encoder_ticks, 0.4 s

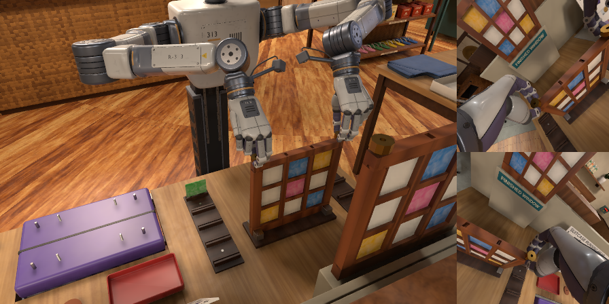R joints 102 36 -92 96 67 -77 67, 631 -128 278, 0 0 -100, 100 -6 0, 17, tips 15 30 124, 24 61 125, 6 63 125, -10 43 56, -22 41 51. L joints 110 34 -104 94 78 -62 52, 630 103 277, -1 1 -100, -97 23 1, 16, tips 15 -31 124, 24 -64 125, 6 -61 126, -10 -41 57, -21 -41 52. Torso joints 713. Base. Camera 1135 -393 719, -74 29 -60, 38 92 -3
3205,2454,996,3142,2806,1167,2808,17,15,30,124,24,61,125,6,63,125,-10,43,56,-22,41,51,3297,2436,867,3123,2930,1342,2645,16,15,-31,124,24,-64,125,6,-61,126,-10,-41,57,-21,-41,52,713,0,0,2048

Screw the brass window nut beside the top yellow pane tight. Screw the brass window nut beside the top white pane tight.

3214,2322,977,3042,2792,903,3213,14,15,29,124,24,61,125,6,63,125,-11,42,56,-21,41,51,3186,2468,1003,2994,3238,1381,1911,2,16,-44,120,23,-56,123,6,-55,123,-10,-44,56,-21,-42,51,713,0,0,2048
